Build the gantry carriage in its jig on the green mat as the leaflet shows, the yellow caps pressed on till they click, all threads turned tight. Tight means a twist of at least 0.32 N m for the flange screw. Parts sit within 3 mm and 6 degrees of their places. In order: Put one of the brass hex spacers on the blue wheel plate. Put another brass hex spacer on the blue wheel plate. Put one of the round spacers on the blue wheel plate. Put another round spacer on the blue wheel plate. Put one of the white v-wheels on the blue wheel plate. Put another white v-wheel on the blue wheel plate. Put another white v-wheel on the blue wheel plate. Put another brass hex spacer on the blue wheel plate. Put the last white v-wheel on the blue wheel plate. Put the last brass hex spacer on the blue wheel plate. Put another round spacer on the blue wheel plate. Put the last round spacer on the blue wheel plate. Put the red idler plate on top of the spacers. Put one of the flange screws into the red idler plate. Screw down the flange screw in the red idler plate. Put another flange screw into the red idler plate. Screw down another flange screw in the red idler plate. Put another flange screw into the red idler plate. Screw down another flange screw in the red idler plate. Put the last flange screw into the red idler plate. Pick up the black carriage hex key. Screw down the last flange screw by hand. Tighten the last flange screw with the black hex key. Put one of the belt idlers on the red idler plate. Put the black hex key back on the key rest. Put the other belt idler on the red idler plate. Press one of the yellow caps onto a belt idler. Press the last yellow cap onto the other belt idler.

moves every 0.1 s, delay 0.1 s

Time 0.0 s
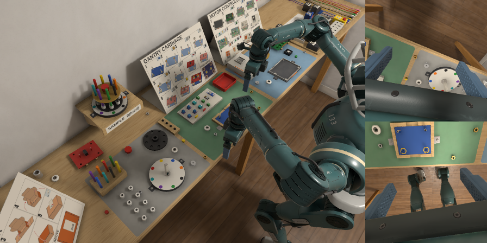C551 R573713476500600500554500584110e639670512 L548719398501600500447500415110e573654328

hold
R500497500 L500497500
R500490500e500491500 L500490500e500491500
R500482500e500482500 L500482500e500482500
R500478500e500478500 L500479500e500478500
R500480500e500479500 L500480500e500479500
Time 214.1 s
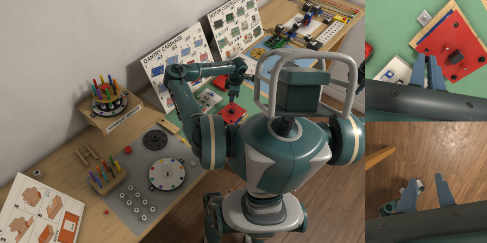C551 R703745492500600500596500473031e706687416 L560756488500600500483500401007e494687457

L501507500
L500506500
L500505500
L500506500
L500506500
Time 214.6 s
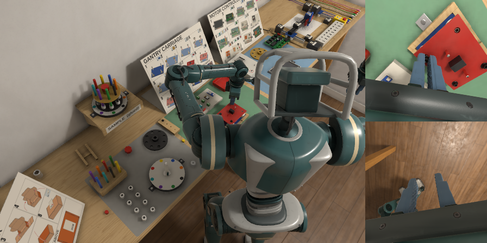C551 R703745492500600500596500473031e706687416 L561759488500600500483500401007e494689457

L500504499
hold
hold
L500502499499524500500e500499500
L500502499499548500500
L500502499499555501500
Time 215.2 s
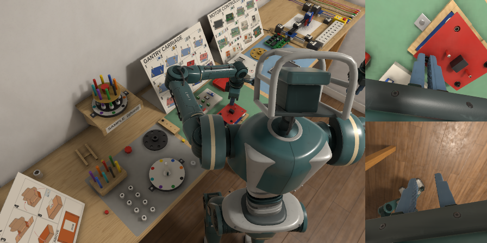C551 R703745492500600500596500473031e706687416 L561760488500600500469500405007e494689457

L500502499499555501500e501499500
L500502500499556501500
L500502500499556501500
L500501500499556501500
L500501500500556500500e499501500
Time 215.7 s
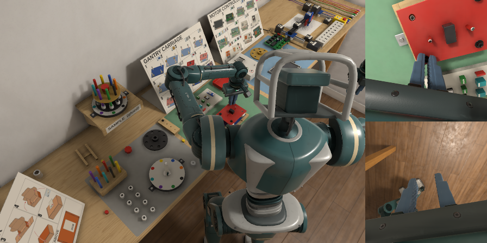C551 R703745492500600500596500473031e706687416 L560760488500600500402500480007e494690457

Re500499501 L500501500500556500500
L500501500500556501500
L501501500499555501500e503500501
L501501500499555501500
L501501500500556501500
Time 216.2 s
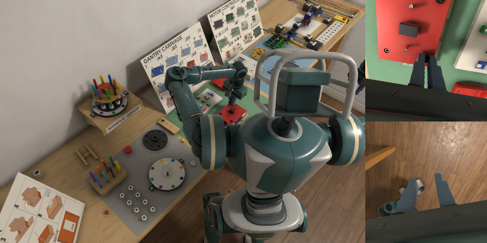C551 R703745492500600500596500473031e706687416 L560760488500600500435500576007e494690457

L501501500500556501500e500501500
L501501500499555500500
L501501500499555500500e501499500
L501501500499556501500
L501501500500556501500
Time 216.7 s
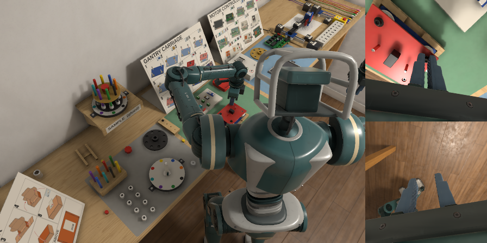C551 R703746492500600500596500473031e706687416 L560760488500600500545500589007e494690457

L501501499500555500500
L501501499499555500500e500500500
L501501499499556501500
L501501499499556501500
L501501499499555501500e501501501
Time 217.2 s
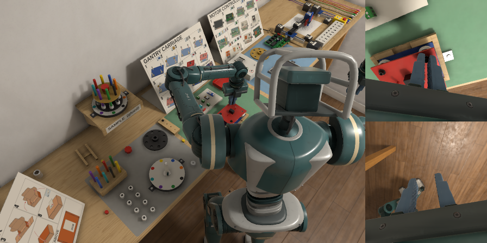C551 R703745492500600500596500473031e706687416 L560760488500600500599500515007e494691457

L501501499499556500500
L501501499499556500500
L501501499500547500510e500499501
L501501499500507500507
L500500499500465500500
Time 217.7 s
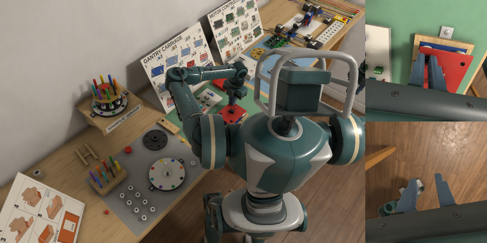C551 R703745492500600500596500473031e706687416 L561760488500600500565500424013e494691457

L500499500500446499500e499499500
L500499500500442499500
L500499500500442499500e500499501
L500500500501442499500
Re500501500 L500500500501442500500e500498500
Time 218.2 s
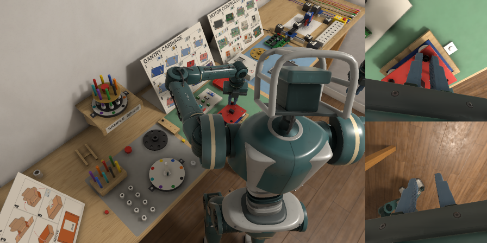C551 R703745492500600500596500473031e706686416 L561760487500600500599500515014e494691457

L500500500500442499500
Re500501500 L500500501500442499500e500498500
L499500500500442500500
L500500500501442500500
L501500500501443499500e500499500
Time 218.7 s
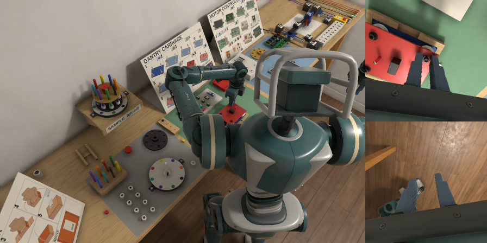C551 R703745492500600500596500473031e706687416 L560760488500600500540500592014e494690457

Re500502500 L500500500500443499500
L500500500500442499500e500499500
L500500500500442499500
L500500500501442499500e500498500
L499500500500442500500
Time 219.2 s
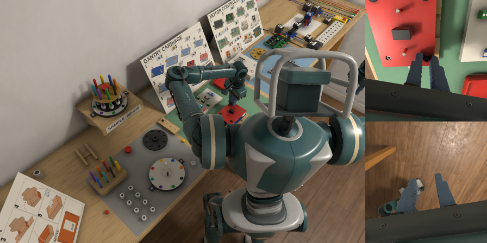C551 R703745492500600500596500473031e706687416 L561760488500600500428500570014e494690457

L500500500500442499500e500499500
L500500500500442499500
L500500500501442499500e500498500
L500500500501442500500
L500500500500443499500e501497500
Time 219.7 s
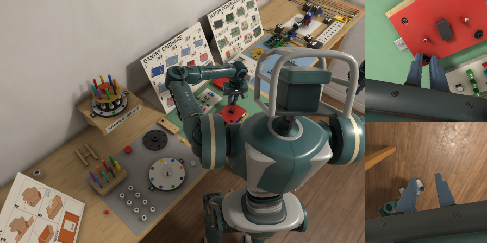C551 R703745492500600500596500473031e706686416 L561760488500600500406500467014e494689457

L500500500500443499500
L500499500500442499500
L500499500501442499500
L500501500501450500486e500499500
L500501500500491500500
